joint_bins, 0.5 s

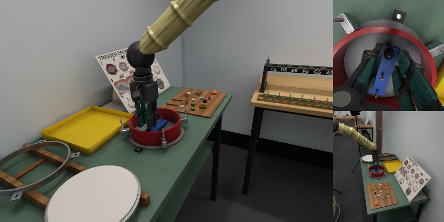R joints 134 -7 11 84 -4 -50 -72, 844 -51 71, 0 0 -100, 100 -6 0, 26. Torso joints 527. Base. Camera 490 482 417, 41 -80 -44, -90 -43 -6

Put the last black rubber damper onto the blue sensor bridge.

147 143 112 148 133 127 132 59 128 128 128 128
